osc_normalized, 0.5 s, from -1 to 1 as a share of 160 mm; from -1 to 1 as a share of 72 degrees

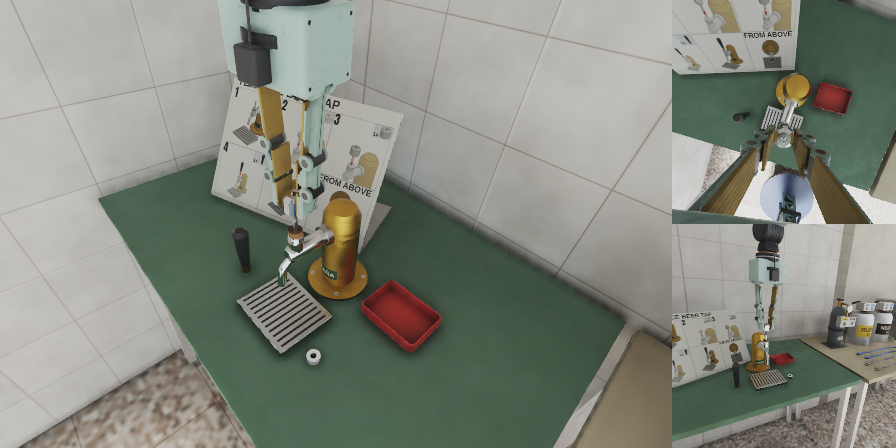R 781 280 254, 1 0 -100, 17 -99 0, 34. Camera 537 -63 558, 53 55 -65, 75 -66 4

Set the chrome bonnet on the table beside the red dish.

[0.029, -0.532, -0.054, 0.001, 0.001, -0.089, 0.73]
